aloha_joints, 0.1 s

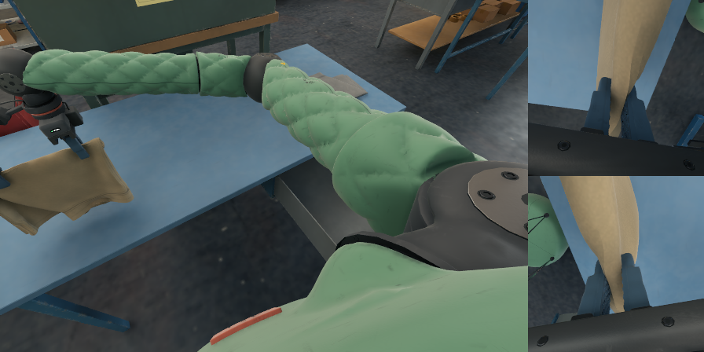R joints 75 15 -76 93 79 -101 -14, 751 118 1049, -7 0 -100, 100 -2 -7, 13. L joints 88 54 -93 106 90 -89 -39, 753 292 1048, -8 1 -100, -100 1 8, 12. Torso joints 766. Base. Head -33 52. Camera 129 -36 1518, 51 -34 -79, -54 -84 1
[1.534, 0.937, -1.620, 1.842, 1.578, -1.550, -0.678, 0.11, 1.311, 0.268, -1.334, 1.619, 1.387, -1.760, -0.243, 0.12, 0.766, 0.000, 0.000, 0.000, -0.575, 0.908]

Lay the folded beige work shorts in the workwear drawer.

[1.576, 0.955, -1.624, 1.910, 1.597, -1.558, -0.629, 0.02, 1.329, 0.299, -1.319, 1.698, 1.404, -1.787, -0.196, 0.03, 0.754, 0.000, 0.000, 0.000, -0.574, 0.908]
